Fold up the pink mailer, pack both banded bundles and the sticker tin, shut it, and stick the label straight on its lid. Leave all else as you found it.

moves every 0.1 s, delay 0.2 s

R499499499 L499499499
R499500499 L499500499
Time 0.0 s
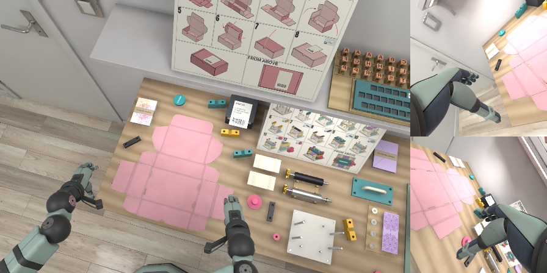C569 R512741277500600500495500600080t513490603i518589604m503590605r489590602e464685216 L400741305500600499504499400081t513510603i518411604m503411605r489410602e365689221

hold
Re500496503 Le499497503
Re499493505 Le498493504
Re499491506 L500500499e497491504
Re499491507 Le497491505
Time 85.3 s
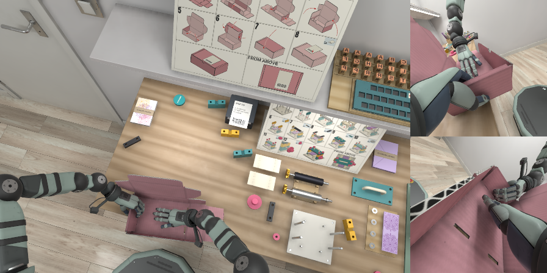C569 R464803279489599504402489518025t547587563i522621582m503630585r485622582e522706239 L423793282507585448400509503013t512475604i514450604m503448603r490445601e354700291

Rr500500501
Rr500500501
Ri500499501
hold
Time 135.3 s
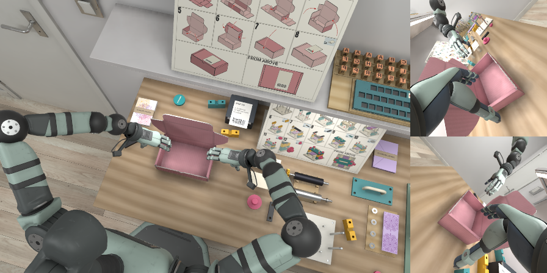C569 R514761324482598507410481540080t513479598i518597599m503599600r490599597e552681250 L441756340501600501400501508081t513510603i518411604m503410605r490410602e362665318

R530478462497516496500t500498499m500501499 L467457505500491500500
R529479459497516496500i500505498 L469458505500491500500
R525482462497514496500 L480473503
R522484468497512496500m500501500e503512457
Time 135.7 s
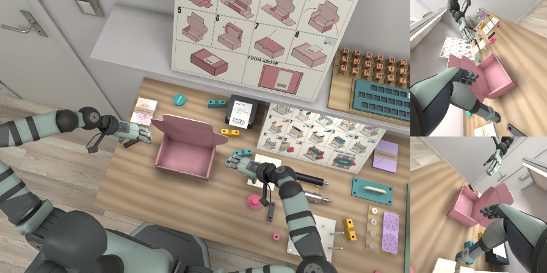C569 R527751310488599506421487560080t513482599i518597600m503597600r490599597e555677226 L427739342501600500400501496081t513510603i518411604m503410605r490410602e347661304

R520486473497511497500e509537464
R520487474497511497500e512556471
R520486471497511497500
R518486471498510497500
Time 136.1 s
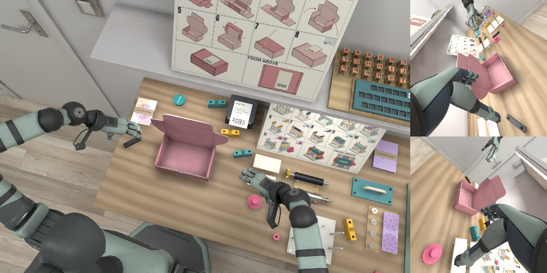C569 R536745297493600504432492573080t513481598i518598599m503598600r490599597e558692209 L424735343500600500400500493081t513510603i518411604m503410605r490410602e346661303

R512489479498507497500
R507494488499504498500
R504496494499503499500
R504497494499503499500
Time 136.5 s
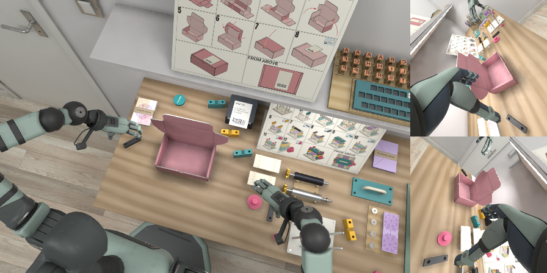C569 R542740287497600502442496581080t513481598i518598599m503598600r490599597e559706206 L424734342500600500400500493081t513510603i518411604m503410605r490410602e346661302

R504496493499503499500
R503496493
R503496493500502499500
R503497493500502499500e499500497 Le501500501
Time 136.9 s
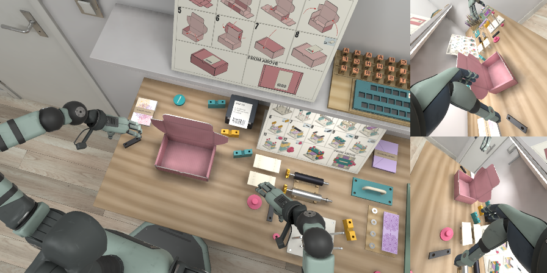C569 R544739284498600501445498584080t513481598i518598599m503598600r490599597e558708205 L424735343500600500400500493081t513510603i518411604m503410605r490410602e346661302

R503497493499502500500e499498495
R502497494499502500500e498496495
R502496494500502499500e498496495 Le499502501
R502497494500502499500e497497494
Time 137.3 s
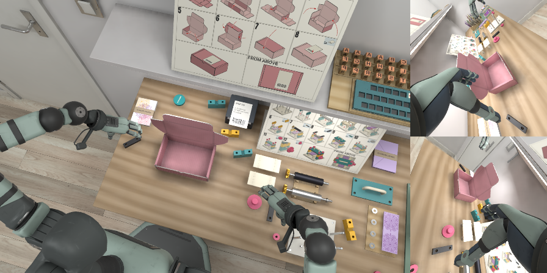C569 R546738281498600500448499585080t513481598i518598599m503598600r490599597e558708203 L424735343500600500400500493081t513510603i518411604m503410605r490410602e346660303

R503497493499503500500e498497494
R503496495e498496495
R501498497500501499500e498497497
hold
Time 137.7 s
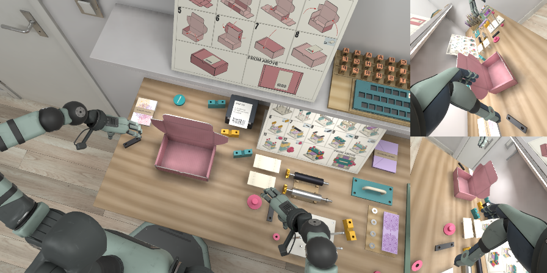C569 R548737279499600500451500587080t513481598i518598599m503598600r490599597e557706201 L424734343500600500400500493081t513510603i518411604m503410605r490410602e346660303

hold
hold
L499499499
R499499499
R499499498 L497498499
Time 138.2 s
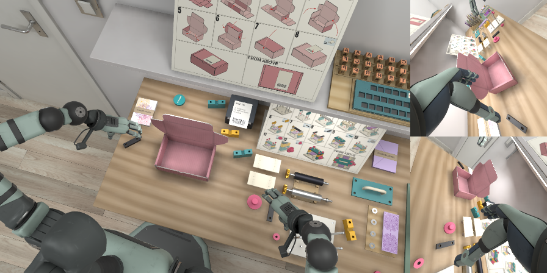C569 R548737279500600500451500587080t513481598i518598599m503598600r490599597e557706200 L424734343500600500400500493081t513510603i518411604m503410605r490410602e346660303

hold
hold
hold
hold
hold
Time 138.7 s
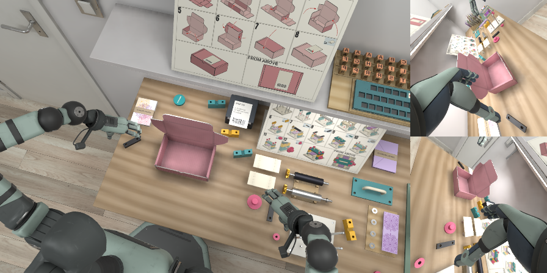C569 R548736278500600500451500587080t513481598i518598599m503598600r490599597e557706200 L424734343500600500400500493081t513510603i518411604m503410605r490410602e346660302

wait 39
B499498501
B499494503
B498488506
B497482509
B495475513
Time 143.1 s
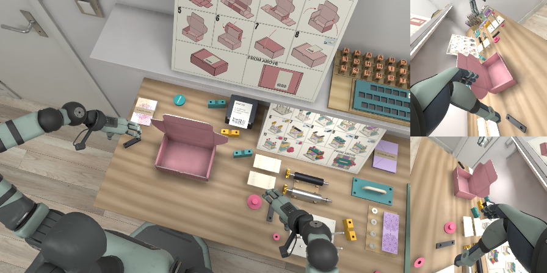C569 R549736278500600500451500587080t513481598i518598599m503598600r490599597e559706200 L424734341500600500400500492081t513510603i518411604m503410605r490410602e347660301

B494469516
B494464518
B493459520
B492454523
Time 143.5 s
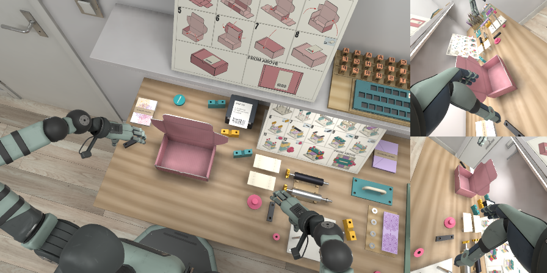C569 R558736277500600500447500585080t513481598i518598599m503598600r490599597e571706199 L430734334500600500401500488081t513510603i518411604m503410605r490410602e355660290

B491450526
B491446528
B491442530
B490438531
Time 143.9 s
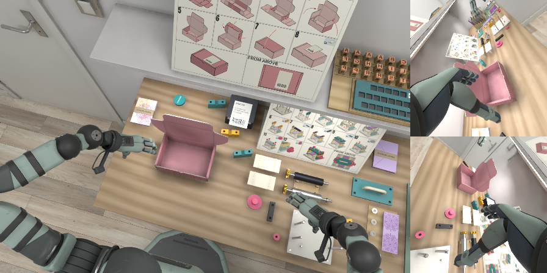C569 R572736276500600500441500580080t513481598i518598599m503598600r490599597e591706199 L441734324500600500402500481081t513510603i518411604m503410605r490410602e369660274

L501500499 B490435533
B489433534
B489431535
B489430535
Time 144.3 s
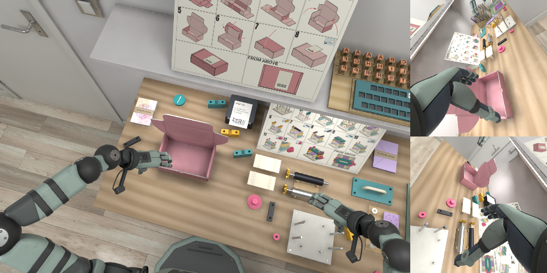C569 R591736276500600500433500574080t513481598i518598599m503598600r490599597e617706202 L456734311500600500404500471081t513510603i518411604m503410605r490410602e389660255

B489429536
B489431535
B489431535
B489431535
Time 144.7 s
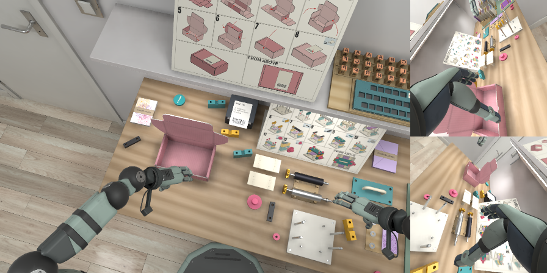C569 R612737278500600500426500567080t513481598i518598599m503598600r490599597e645706207 L474734298500600500408500461081t513510603i518411604m503410605r490410602e413660236

B489433534
B490434533
R500499499 B490438531
B491442530
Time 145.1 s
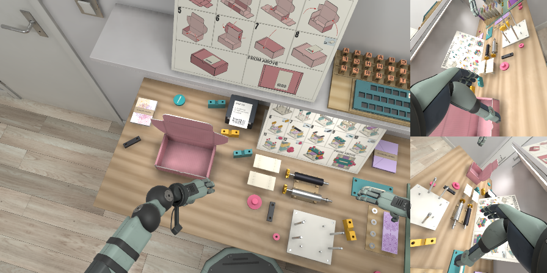C569 R632736282500600500419500559080t513481598i518598599m503598600r490599597e672706215 L492734288500600500412500452081t513510603i518411604m503410605r490410602e438660220

B491445528
B492449526
B492453524
B493459521
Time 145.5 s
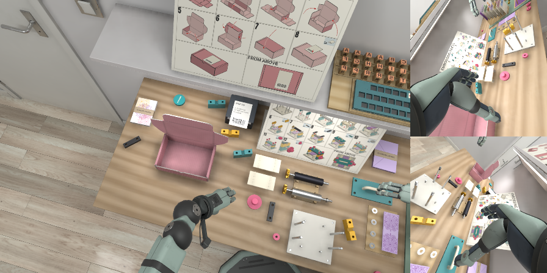C569 R647736287500600500415500552080t513481598i518598599m503598600r490599597e693706223 L507734282500600500416500445081t513510603i518411604m503410605r490410602e459661209

B493464518
B494470515
B496475513
B497481510
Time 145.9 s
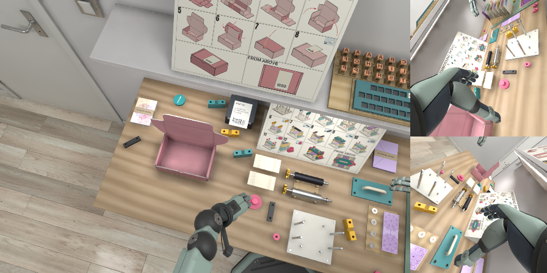C569 R658737291500600500412500547080t513481598i518598599m503598600r490599597e707706230 L519734278500600500420500441081t513510603i518411604m503410605r490410602e474661202

B498487506
B498494503
hold
hold
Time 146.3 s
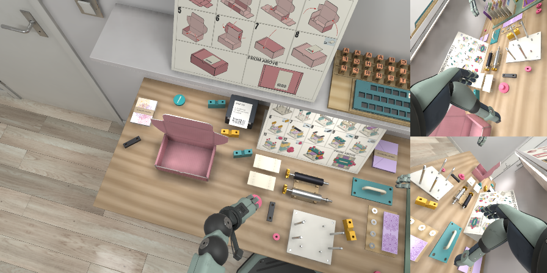C569 R662737293500600500411500545080t513481598i518598599m503598600r490599597e712706233 L523734277500600500421500439081t513510603i518411604m503410605r490410602e480661200

hold
hold
hold
hold
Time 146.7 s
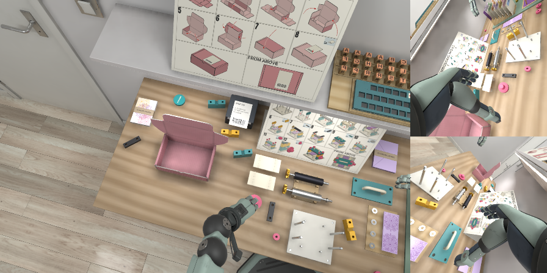C569 R661736292500600500411500545080t513481598i518598599m503598600r490599597e712706232 L522734276500600500421500439081t513510603i518411604m503410605r490410602e480660200

hold
hold
hold
hold
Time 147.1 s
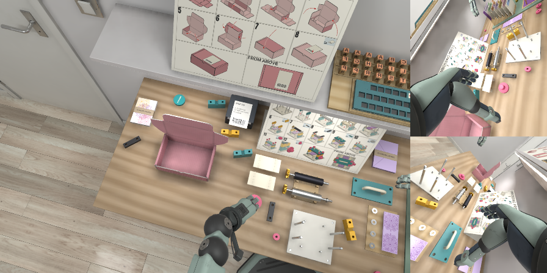C569 R661736292500600500411500546080t513481598i518598599m503598600r490599597e712706232 L522734276500600500421500439081t513510603i518411604m503410605r490410602e480660200

hold
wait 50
R503520504501498500500
R506540510501497500500
R509550513501496500500
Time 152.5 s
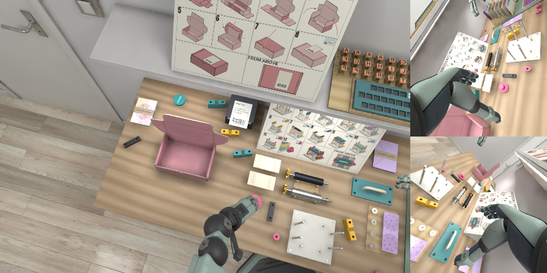C569 R662739293500600500410500544080t513481598i518598599m503598600r490599597e712707232 L522734276500600500421500439081t513510603i518411604m503410605r490410602e480660200

R509550513502496500500
R508549512502496501500
R508548514502496500500
R509540520502497500500
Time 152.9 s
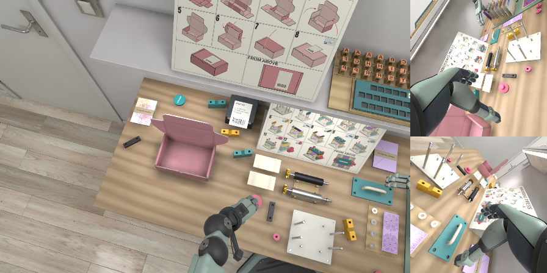C569 R665761299500600502408499539080t513481598i518598599m503598600r490599597e712709231 L522734276500600500421500439081t513510603i518411604m503410605r490410602e480660200

R511528528
R513516537
R514507544
R515506548501499500500
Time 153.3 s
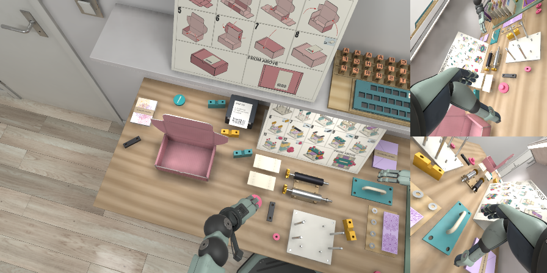C569 R671774311499600503407498537080t513481598i518598599m503598600r490599597e709708241 L522734276500600500421500439081t513510603i518411604m503410605r490410602e480660200

R515509548501498500500
R516515544501496500500
R515518540502495500500
R510512524502497499500
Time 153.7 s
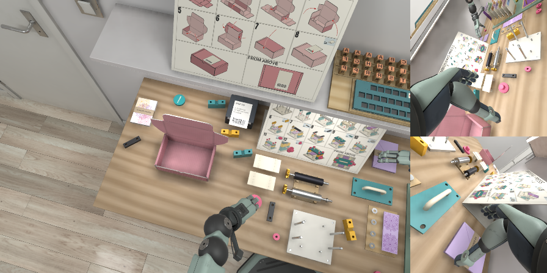C569 R677778331498600504406497533080t513481598i518598599m503598600r490599597e697707262 L522734276500600500421500439081t513510603i518411604m503410605r490410602e480660200

R505503508
R502499499
R501498498
hold
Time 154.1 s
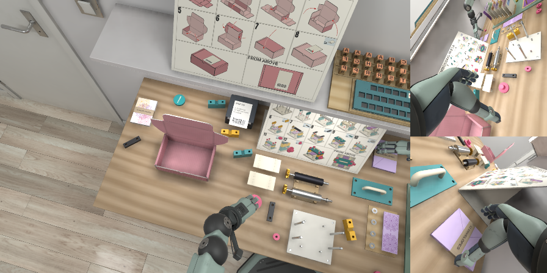C569 R680782337499600505405497530080t513481598i518598599m503598600r490599597e690708269 L522734276500600500421500439081t513510603i518411604m503410605r490410602e480660199

hold
hold
hold
hold
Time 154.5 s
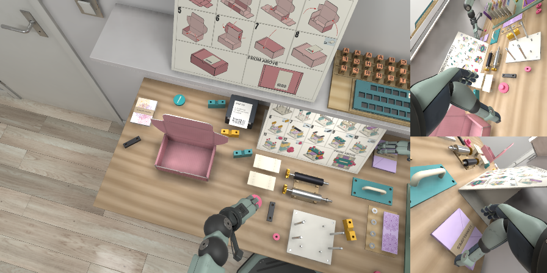C569 R680782337499600505405498531080t513481598i518598599m503598600r490599597e690708270 L522734277500600500421500439081t513510603i518411604m503410605r490410602e480660200

hold
hold
hold
hold
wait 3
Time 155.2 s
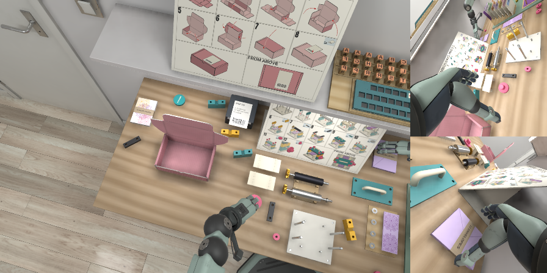C569 R680782337499600505405498531080t513481598i518598599m503598600r490599597e690708269 L522734276500600500421500439081t513510603i518411604m503410605r490410602e480660200

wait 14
R499516499
R499533500
R499535500500501500500
R499524499
R500512498
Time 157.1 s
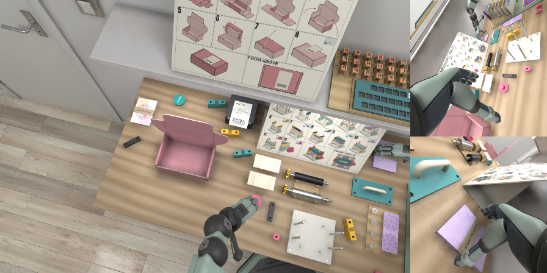C569 R680792338499600505405498531080t513481598i518598599m503598600r490599597e688714271 L522734276500600500421500439081t513510603i518411604m503410605r490410602e480660200

R499503498501500500500
hold
hold
hold
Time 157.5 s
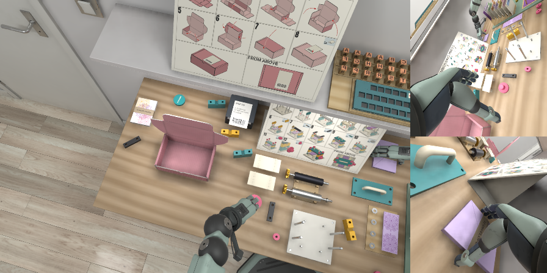C569 R680796337499600506405498532080t513481598i518598599m503598600r490599597e688716271 L522734276500600500421500439081t513510603i518411604m503410605r490410602e480660200

hold
hold
R499498499
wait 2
R499499499
